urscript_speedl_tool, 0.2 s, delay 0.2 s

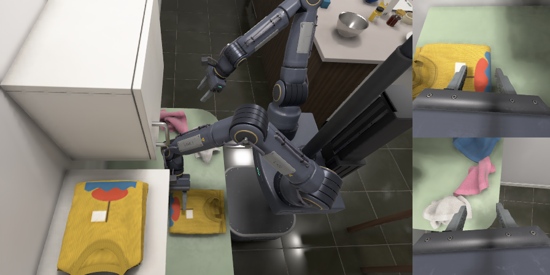R 48 748 677, -49 87 -10, -21 0 98, 59. L -38 875 223, 6 69 -72, -100 9 0, 56. Base. Camera 1735, 8 85 52, 100 -9 0

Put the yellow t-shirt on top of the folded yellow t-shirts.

speedl(in_tool([0.000, 0.000, 0.000, 0.00, 0.00, 0.00]), a=5) # right
rq_move(118) # right
speedl(in_tool([-0.041, 0.008, 0.042, 0.00, 0.00, 0.00]), a=5) # left
rq_move(124) # left
set_base([0.000, 0.000, 0.00])
